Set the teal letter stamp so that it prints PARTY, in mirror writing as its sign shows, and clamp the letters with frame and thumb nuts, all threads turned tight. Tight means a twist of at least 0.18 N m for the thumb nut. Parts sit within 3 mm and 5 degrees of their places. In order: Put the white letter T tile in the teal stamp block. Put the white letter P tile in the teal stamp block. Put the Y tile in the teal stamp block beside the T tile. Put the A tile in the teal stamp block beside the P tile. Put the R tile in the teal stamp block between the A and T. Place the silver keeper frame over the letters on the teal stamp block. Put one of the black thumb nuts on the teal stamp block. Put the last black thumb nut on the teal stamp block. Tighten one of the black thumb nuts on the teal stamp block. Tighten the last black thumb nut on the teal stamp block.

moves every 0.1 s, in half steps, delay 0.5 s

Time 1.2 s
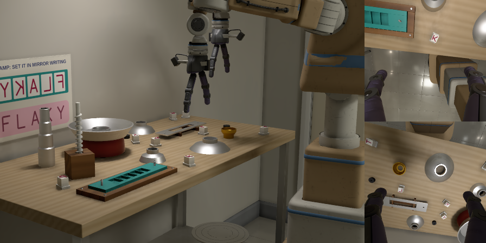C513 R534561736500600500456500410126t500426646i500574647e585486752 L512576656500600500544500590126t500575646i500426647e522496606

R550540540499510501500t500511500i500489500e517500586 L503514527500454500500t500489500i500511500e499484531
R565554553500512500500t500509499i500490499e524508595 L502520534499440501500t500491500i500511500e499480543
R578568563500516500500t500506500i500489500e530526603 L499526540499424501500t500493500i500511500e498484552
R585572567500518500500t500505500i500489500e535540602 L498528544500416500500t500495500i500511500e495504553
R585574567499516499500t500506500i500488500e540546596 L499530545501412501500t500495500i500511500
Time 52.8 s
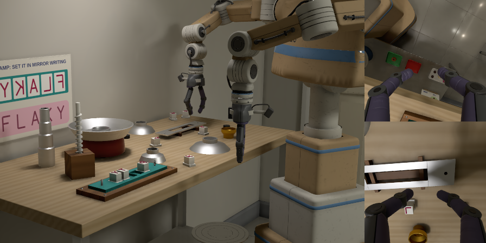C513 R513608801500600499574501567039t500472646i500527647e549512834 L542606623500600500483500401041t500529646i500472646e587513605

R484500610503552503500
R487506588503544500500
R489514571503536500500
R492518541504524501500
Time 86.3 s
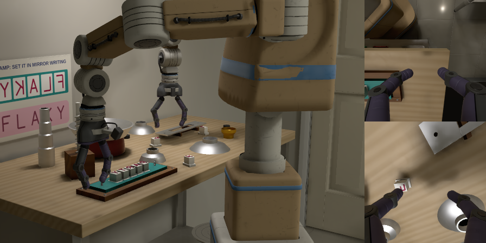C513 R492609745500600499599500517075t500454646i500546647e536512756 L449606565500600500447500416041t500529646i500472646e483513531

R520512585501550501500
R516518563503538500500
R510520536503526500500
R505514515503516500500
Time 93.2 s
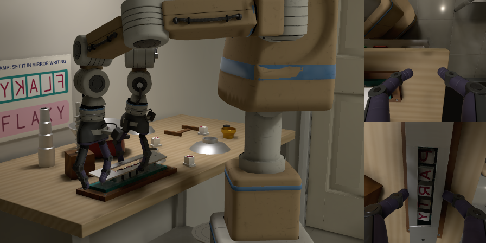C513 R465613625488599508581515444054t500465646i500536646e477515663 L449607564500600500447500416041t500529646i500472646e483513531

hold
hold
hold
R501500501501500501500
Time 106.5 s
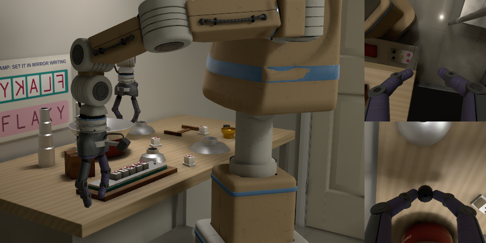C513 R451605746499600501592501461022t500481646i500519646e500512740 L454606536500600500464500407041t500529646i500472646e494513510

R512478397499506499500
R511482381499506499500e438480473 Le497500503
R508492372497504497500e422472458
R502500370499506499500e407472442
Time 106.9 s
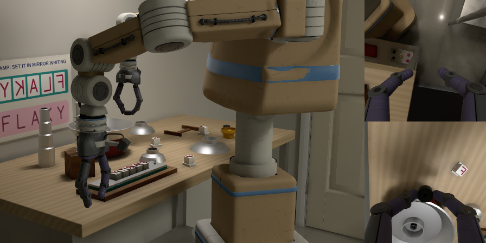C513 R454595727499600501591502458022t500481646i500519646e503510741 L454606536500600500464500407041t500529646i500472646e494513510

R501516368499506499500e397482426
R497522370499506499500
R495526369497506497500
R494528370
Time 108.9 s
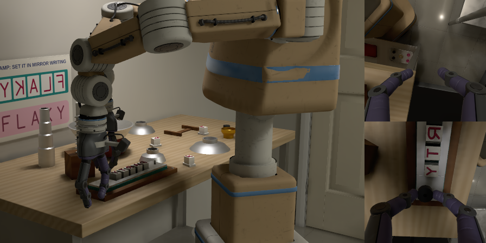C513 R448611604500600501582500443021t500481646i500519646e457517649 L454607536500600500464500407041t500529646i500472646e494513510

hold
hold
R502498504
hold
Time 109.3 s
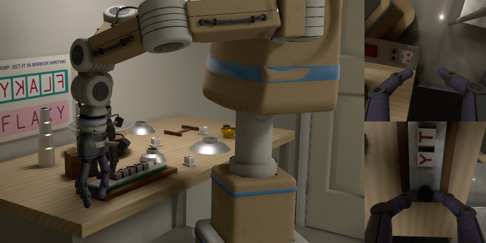C513 R448613602500600500582500442021t500481646i500519646e458518648 L454607536500600500464500407041t500529646i500472646e494513510

R502498504
hold
R503498503
hold
R503500503
R504500504
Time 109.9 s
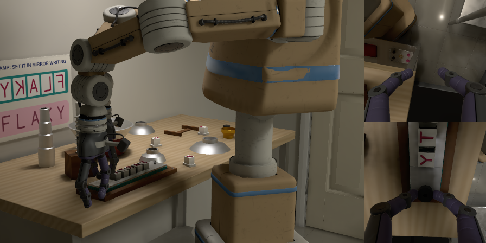C513 R448614602500600500582500442021t500481646i500519646e458518648 L454607536500600500464500407041t500529646i500472646e494513510

R504502504499500499500
R503502503
R503506503
R503508503
R501508501
R501506501
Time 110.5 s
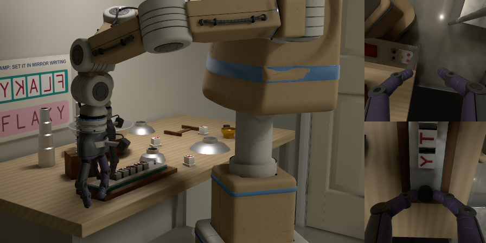C513 R448614602500600500582500442021t500481646i500519646e458519649 L454607536500600500464500407041t500529646i500472646e494513510

R503504503
hold
hold
Rt500507498i500490497
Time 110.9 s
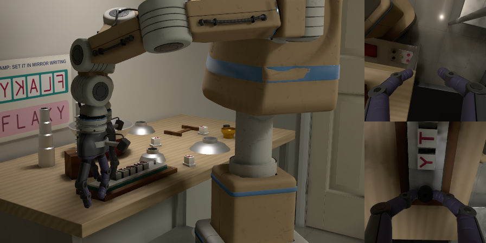C513 R448616602500600500582500442021t500481646i500519646e458520648 L454607536500600500464500407041t500529646i500472646e494513510

Rt500503499i500496499
Rt500499500i500501500
Rt500497500i500503500
Rt500496500i500504500
hold
Rt500498500
Rt500498500i500502500
R501496501t500496500i500504500
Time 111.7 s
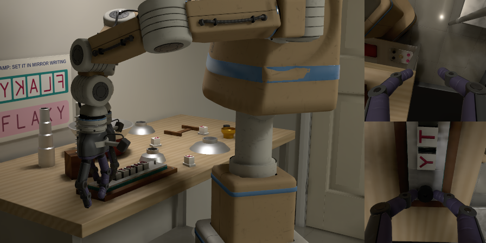C513 R448617602500600500582500442024t500480646i500520646e458520648 L454607536500600500464500407041t500529646i500472646e494513510

R501484501t500495500i500505500
R502468504
R507462522
R512464543
R516466574e479474570
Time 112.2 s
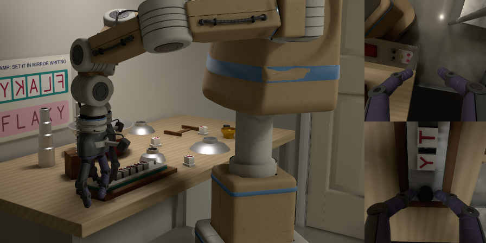C513 R448617603500600500582500442032t500475646i500524646e458520648 L454607536500600500464500407041t500529646i500472646e494513510

R520468600500498500500e482470597
R523468618501496499500
R523468629
R521470632501496499500
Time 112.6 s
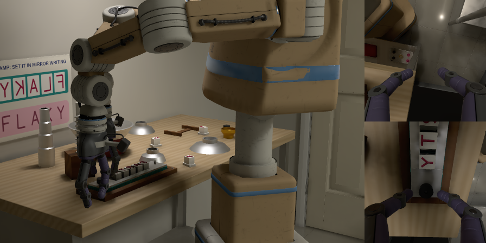C513 R448611605500600499582500442041t500471646i500528646e456516654 L454607536500600500464500407041t500529646i500472646e494513510

R516470631
R514472634501496499500
R509474633501496499500
R505474634501496499500e564478620
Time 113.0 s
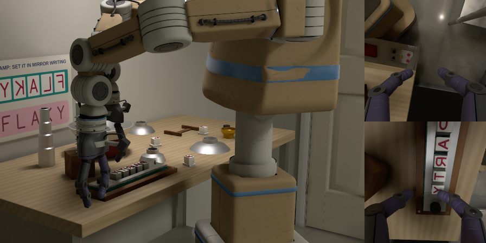C513 R452605626500600499583500444041t500471646i500529646e453511677 L454606536500600500464500407041t500529646i500472646e494513510

R501472630503496500500e572482608
R501474630503496500500
R501478633503496500500
R501482633
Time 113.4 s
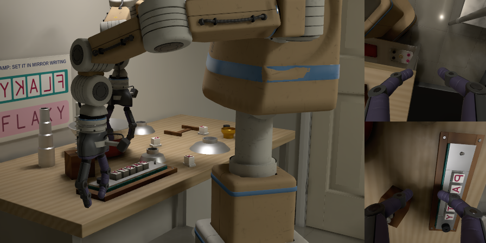C513 R455599654500600499584500446041t500471646i500529646e461507706 L454607536500600500464500407041t500529646i500472646e494513510

R502488632501496501500
R506496630
R511504631503496500500
R515514632503496500500
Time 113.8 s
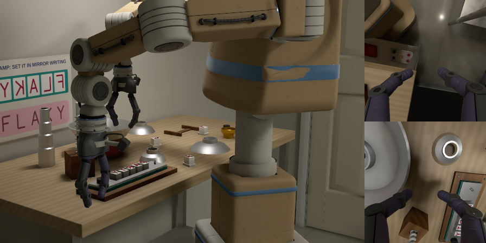C513 R455594682500600499586500448041t500471646i500529646e479505728 L454606536500600500464500407041t500529646i500472646e494513510

R516524631503496500500
R522534628503496500500e543518512
R524540622
R526544618503498503500
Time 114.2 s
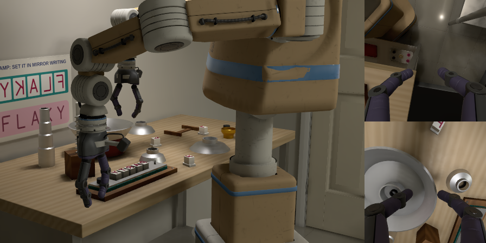C513 R456593709500600499587500450041t500471646i500529646e499509740 L454606536500600500464500407041t500529646i500472646e494513510

R524544614503498503500
R522542595
R516536577
R511526553
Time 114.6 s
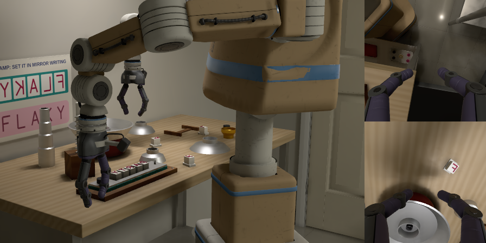C513 R459600736501600499588499453041t500471646i500529646e509513743 L454607536500600500464500407041t500529646i500472646e494513510

R509518535
R504510517
hold
hold
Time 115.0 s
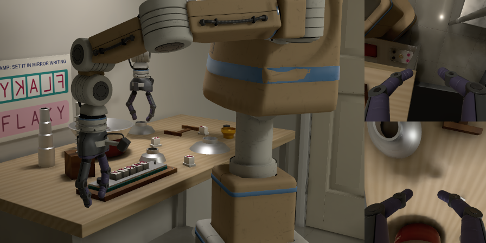C513 R464609758500600498589499454041t500471646i500529646e508513743 L454606536500600500464500407041t500529646i500472646e494513510

hold
hold
hold
R503496494
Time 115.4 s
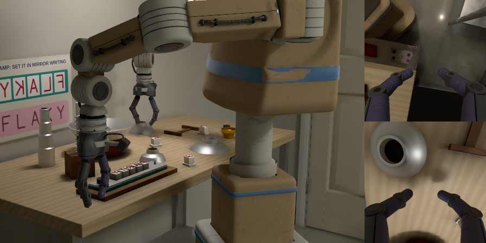C513 R465613765500600499589500454041t500471646i500529646e506514742 L454606536500600500464500407041t500529646i500472646e494513510

hold
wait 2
B500500498
B497497489
B493492474
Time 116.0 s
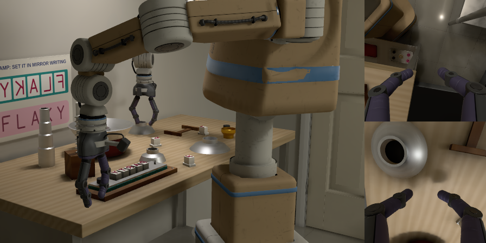C513 R465613764500600500589500454041t500471646i500529646e507514743 L454606536500600500464500407041t500529646i500472646e494513510

B489487457
B486484445
B483481435
B482480430
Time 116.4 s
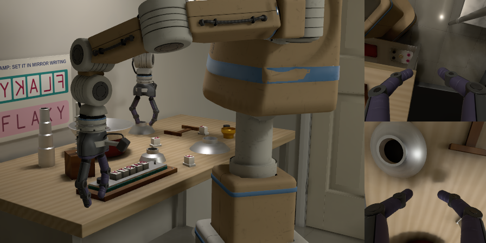C513 R467613765500600500588500453041t500471646i500529646e508514743 L453607537500600500463500407041t500529646i500472646e493513511

B481480429
B483481435
B485483441
B488487454
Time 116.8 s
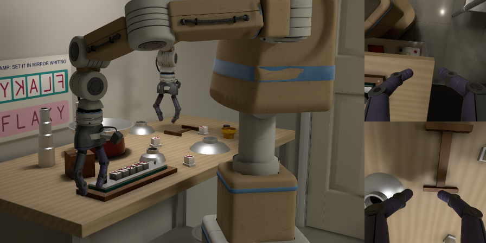C513 R496614784500600500580500440041t500471646i500529646e533514756 L448606561500600500450500414041t500529646i500472646e484513528

B492492470
R500494494 B497496487
hold
hold
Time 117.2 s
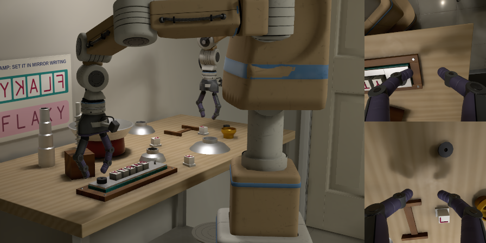C513 R537613800499600500567500426041t500471646i500529646e568514765 L447606590500600500434500425041t500529646i500472646e475513551

hold
hold
hold
hold
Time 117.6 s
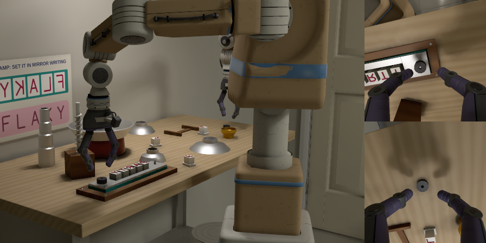C513 R548613803499600500563500422041t500471646i500529646e578513767 L447607598500600500430500429041t500529646i500472646e474513558

hold
R499508499
R494524500
R494536500
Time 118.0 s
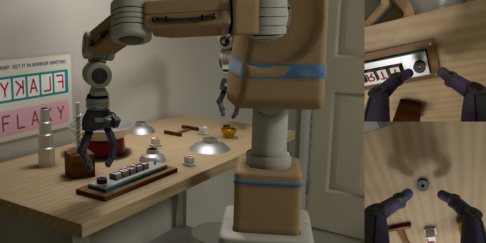C513 R548613803499600500563500422041t500471646i500529646e578514767 L447606598500600500430500429041t500529646i500472646e474513558

R496538499501500499500t500504500i500495500
R500532497
R503524497t500504500
Rt500504500i500495500
R503500497t500504500i500495500
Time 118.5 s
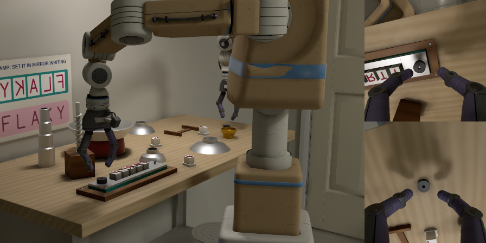C513 R547617803500600500563500422041t500471646i500529646e573514767 L447606598500600500430500429041t500529646i500472646e474513558

Rt500504500
Rt500504500i500495500
Rt500504500i500495500
Rt500501500i500498500
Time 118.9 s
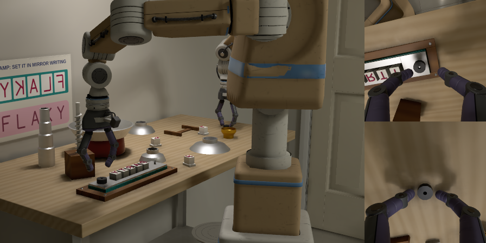C513 R547624803501600500563500422032t500475646i500524646e569516767 L447606598500600500430500429041t500529646i500472646e473513558

Rt500503499i500494498
Rt500507497i500489495
R501496499t500508497i500487495
R503496500t500509497i500487496
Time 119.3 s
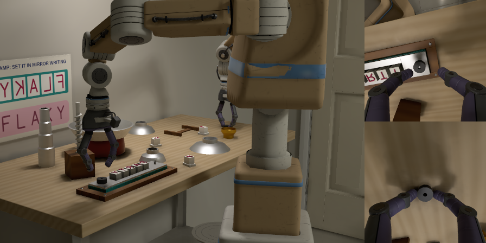C513 R547624803500600500563500422024t500479646i500520647e569516767 L447606598500600500430500429041t500529646i500472646e474513558

Ri500488496
hold
hold
R501480493500494500500 L501498499500486500500t500498500i500504500
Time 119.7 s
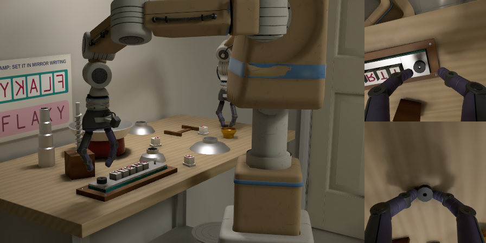C513 R547624803500600500563500422021t500480646i500518646e569516767 L447606598500600500430500429041t500529646i500472646e474513558

R498466485500488500500 L503498500500470500500t500490498i500514497
R487460464500474500500 L504500501500450500500t500496499i500506499
R476464440500458500500 L504500501500434500500t500489497i500516495e502506507
R465468414500440500500 L504502504500420500500t500504502i500494502
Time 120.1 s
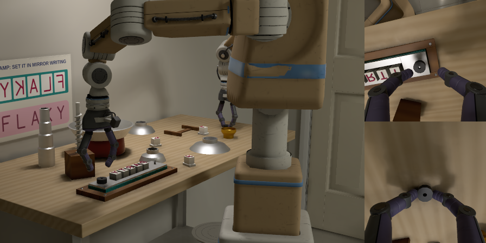C513 R547624804500600500563500422021t500480646i500518646e569516767 L447606598500600500430500429041t500529646i500472646e474513558

R455472395499426501500 L505502507500412500500e503500511
R449476384499420501500 L506502505500408500500t500507502e502504510
R449480378499418499500 L503500506500406503500i500495501e499498513
R449484378499420499500 L504502504500408500500
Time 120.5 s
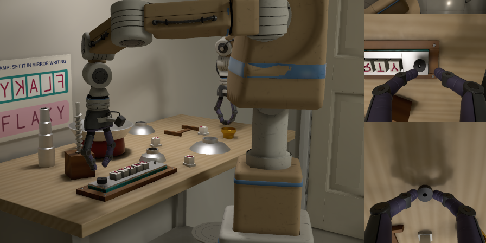C513 R544618797500600501576500435021t500480646i500518646e576514767 L447607599501600500457500410024t500522644i500482645e474515558

R447486374497418500500 L503502506500406500500e502500513
R449490375497418500500 L506504505500406500500
R449492375497416500500 L504502504500406500500e501504511
R449494375499418499500 L504504501500410500500
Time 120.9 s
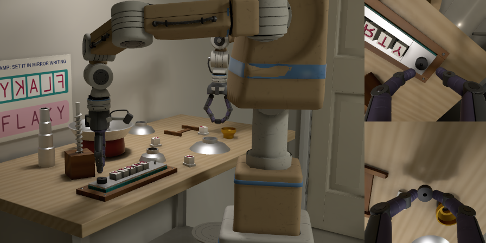C513 R534613774500600501599500486021t500480646i500518646e579513767 L448608601500600500521500402035t500527646i500475647e474515560

R449496375499418499500 L503504500501416501500
R447498374497418500500 L503504500501426501500
R450500376497420500500 L503502497500442500500
R449498375499418501500e367504436 L504506498500462500500
